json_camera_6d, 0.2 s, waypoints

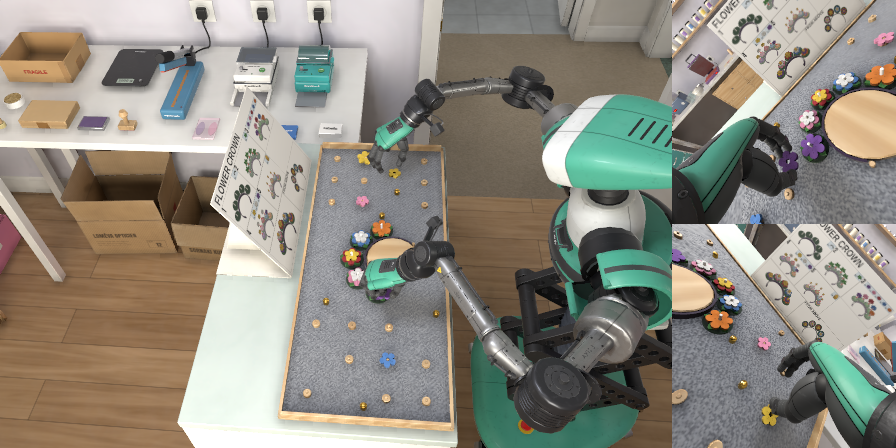R 144 -160 1585, 4 65 76, -96 23 -15, 38, tips 15 20 124, 24 73 126, 6 73 125, -10 40 66, -21 39 60. L 107 152 1326, 5 65 76, 95 21 -24, 24, tips 15 -26 125, 24 -66 125, 6 -62 125, -10 -42 56, -22 -41 51. Base. Camera 1190, -5 -65 -76
{"right": {"position": [0.144, -0.160, 1.585], "rotation": [0.274, 0.722, -0.635, -0.961, 0.230, -0.153], "gripper": 0.038, "thumb": [0.015, 0.020, 0.124], "index": [0.024, 0.073, 0.126], "middle": [0.006, 0.073, 0.125], "ring": [-0.010, 0.040, 0.066], "little": [-0.021, 0.039, 0.060]}, "left": {"position": [0.107, 0.152, 1.326], "rotation": [0.317, -0.730, 0.606, 0.947, 0.208, -0.245], "gripper": 0.024, "thumb": [0.015, -0.026, 0.125], "index": [0.024, -0.066, 0.125], "middle": [0.006, -0.062, 0.125], "ring": [-0.010, -0.042, 0.056], "little": [-0.022, -0.041, 0.051]}, "base": [0.000, 0.000, 0.000]}

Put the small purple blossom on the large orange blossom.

{"right": {"position": [0.156, -0.181, 1.605], "rotation": [0.206, 0.736, -0.645, -0.977, 0.185, -0.102], "gripper": 0.039, "thumb": [0.015, 0.020, 0.125], "index": [0.024, 0.073, 0.126], "middle": [0.006, 0.073, 0.125], "ring": [-0.010, 0.040, 0.066], "little": [-0.021, 0.039, 0.060]}, "left": {"position": [0.108, 0.110, 1.360], "rotation": [0.333, -0.724, 0.603, 0.942, 0.226, -0.249], "gripper": 0.009, "thumb": [0.016, -0.035, 0.123], "index": [0.023, -0.060, 0.124], "middle": [0.006, -0.059, 0.124], "ring": [-0.011, -0.042, 0.056], "little": [-0.021, -0.041, 0.051]}, "base": [0.000, 0.000, 0.000]}
